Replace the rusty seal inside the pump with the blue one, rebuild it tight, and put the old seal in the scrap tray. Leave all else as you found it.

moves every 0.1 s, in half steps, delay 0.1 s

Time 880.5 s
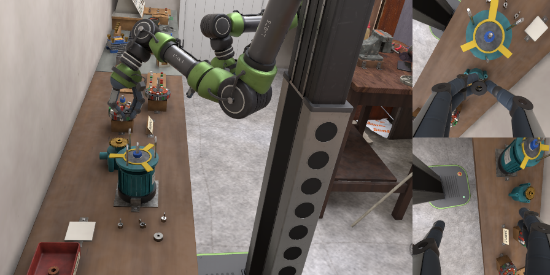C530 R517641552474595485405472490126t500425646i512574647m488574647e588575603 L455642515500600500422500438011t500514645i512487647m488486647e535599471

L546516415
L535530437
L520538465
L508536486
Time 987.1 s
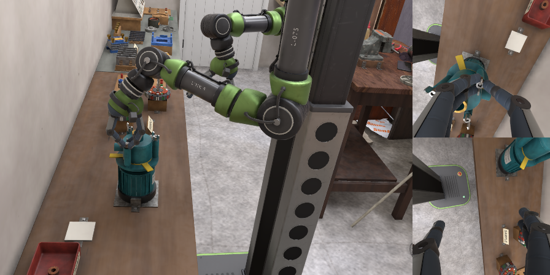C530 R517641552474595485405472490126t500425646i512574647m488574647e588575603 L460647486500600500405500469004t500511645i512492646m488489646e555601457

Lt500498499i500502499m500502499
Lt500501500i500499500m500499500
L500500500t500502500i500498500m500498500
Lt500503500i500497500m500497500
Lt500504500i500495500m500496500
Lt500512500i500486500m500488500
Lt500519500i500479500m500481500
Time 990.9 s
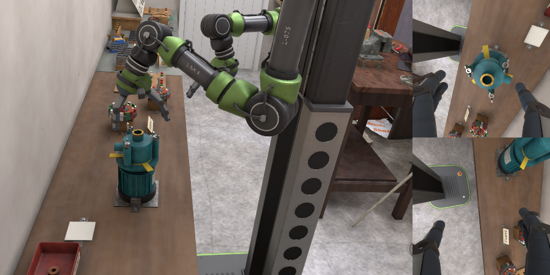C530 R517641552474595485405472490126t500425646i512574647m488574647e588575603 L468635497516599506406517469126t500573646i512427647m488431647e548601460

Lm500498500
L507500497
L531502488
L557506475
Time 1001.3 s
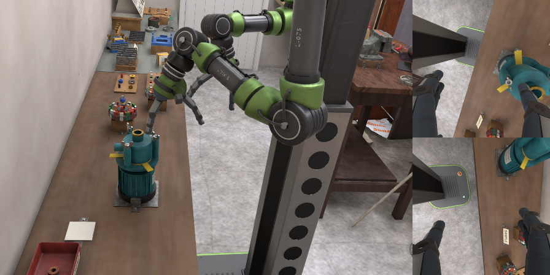C530 R517641552474595485405472490126t500425646i512574647m488574647e588575603 L491640503516599505406517469126t500575645i512426647m488426647e561599449

L505522511
L507510522
L511502530
L516500529
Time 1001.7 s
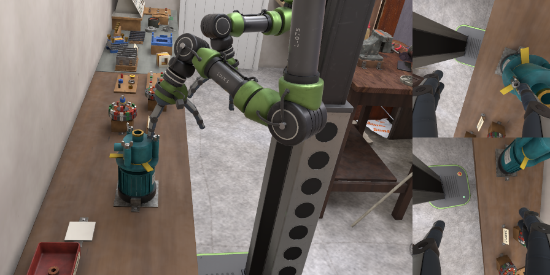C530 R517641552474595485405472490126t500425646i512574647m488574647e588575603 L492644506516599505406517469126t500577645i512426647m488426647e561599449

L521500522
L525500513t500496502
L528500503
L526498494t500495503
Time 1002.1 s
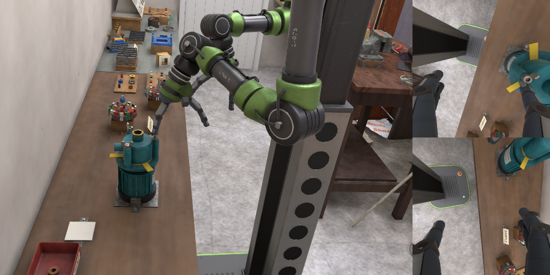C530 R517641552474595485405472490126t500425646i512574647m488574647e588575603 L495644509516599506406517469126t500578644i512426647m488426647e559600448

L519498491t500495502
Lt500495502
hold
hold
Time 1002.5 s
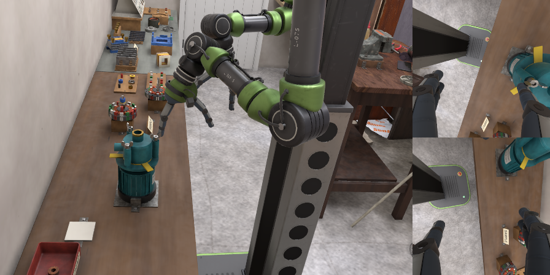C530 R517641552474595485405472490126t500425646i512574647m488574647e588575603 L498644509516599506406517470126t500574646i512426647m488426647e561599446

hold
L505500489500498500500t500499500
L508500479t500501500
L507500470
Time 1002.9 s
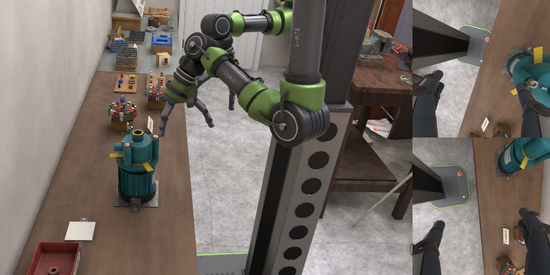C530 R517641552474595485405472490126t500425646i512574647m488574647e588575603 L498644508516598506406517470126t500573646i512426647m488426647e561599446

L502500467
L494500467t500501499
L485502470t500503499
L478500479t500504498
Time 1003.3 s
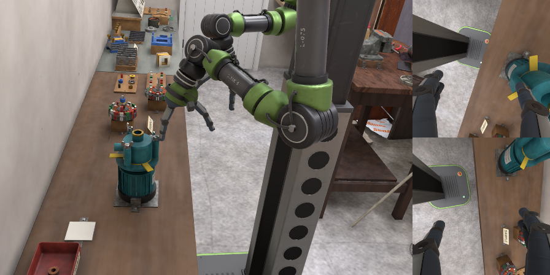C530 R517641552473595485405472490126t500425646i512574647m488574647e588575603 L499644502516598506406517470126t500571647i512426647m488426647e565598443

L475500487
L472500497t500505497
L474500506t500506497
L478500517
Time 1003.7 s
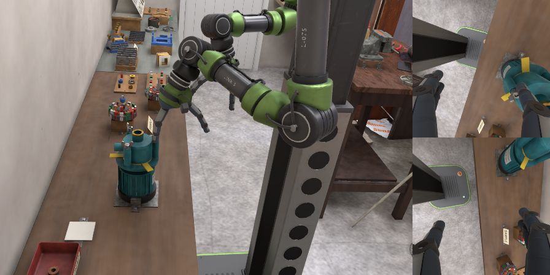C530 R517641552473595485405472490126t500425646i512574647m488574647e588575603 L494644500517598506407518469126t500573646i512426647m488426647e565598445

L485498524
L492500529
L498500533t500503499
L506500533
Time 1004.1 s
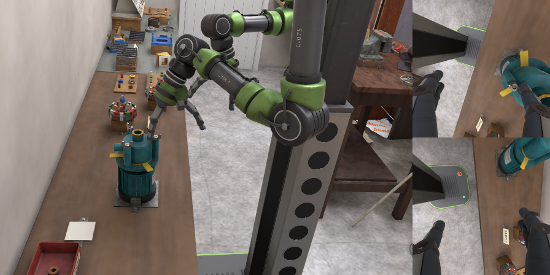C530 R517641551474595485405472490126t500425646i512574647m488574647e588575603 L492644504516598506407517468126t500577644i512426647m488426647e562599448

L515498530
L521498522t500497501
L527500514t500496502
L528500503t500494503
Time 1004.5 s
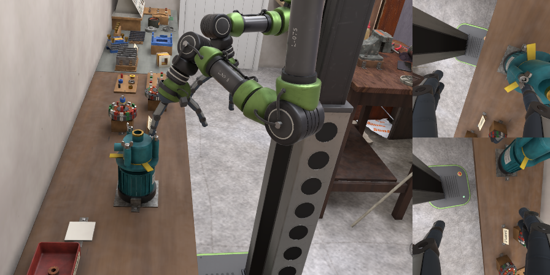C530 R517641552474595485405472490126t500425646i512574647m488574647e588575603 L494644509516599506407517469126t500580643i512426647m488426647e559600449

L527500493t500494503
L522500483t500493503
L517502476
L510502468t500495502
